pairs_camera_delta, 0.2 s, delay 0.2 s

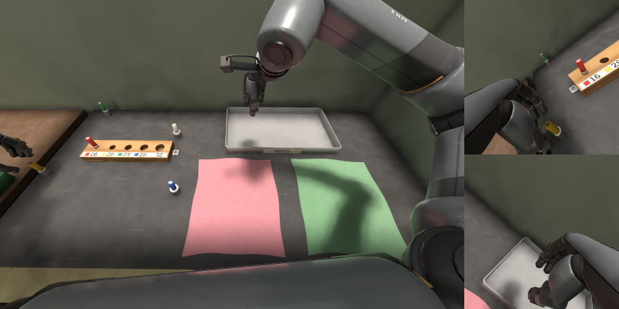R 54 -137 445, 0 61 80, -8 -79 60, 34, tips 17 21 124, 26 72 125, 6 72 125, -15 73 121. L -623 18 469, 0 54 84, 7 84 -54, 34, tips 17 -22 124, 26 -72 124, 6 -72 124, -15 -72 121. Base. Camera 1283, 0 -61 -80

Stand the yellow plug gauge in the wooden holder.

R: position x=+0 y=+0 z=+0 grip=-1 thumb thumb_x=+0 thumb_y=+0 thumb_z=+0 index index_x=+0 index_y=+0 index_z=+0 middle middle_x=+0 middle_y=+0 middle_z=+0 ring ring_x=+0 ring_y=+0 ring_z=+0 | L: position x=-2 y=-1 z=+7 rotation rx=-0.1 ry=-0.1 rz=+0.0 grip=-3 thumb thumb_x=+0 thumb_y=-3 thumb_z=+0 index index_x=+0 index_y=+2 index_z=+0 middle middle_x=+0 middle_y=+2 middle_z=+0 ring ring_x=+0 ring_y=+3 ring_z=+0
